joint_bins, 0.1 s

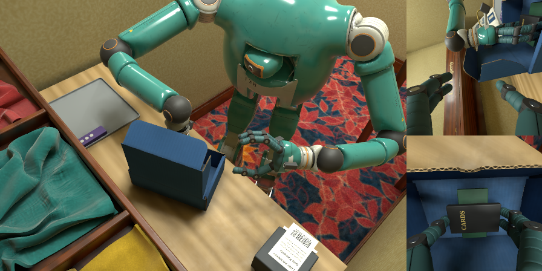R joints 79 56 -57 110 73 -90 -24, 480 -154 810, 7 3 -100, -2 100 2, 88, tips 0 -53 146, 12 52 147, -12 52 147. L joints 35 41 -19 119 103 -24 -70, 488 26 976, 42 -90 12, 32 2 -95, 78, tips 0 48 145, 12 -47 147, -12 -48 147. Torso joints 417. Base. Camera 997 107 1669, -59 -22 -77, -37 93 2

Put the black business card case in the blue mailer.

127 128 128 128 127 129 128 147 128 128 128 128 128 128 128 128 128 128 128 128 128 128 128 128 159 128 128 128 128 128 128 128 128 128 128 128 128 128
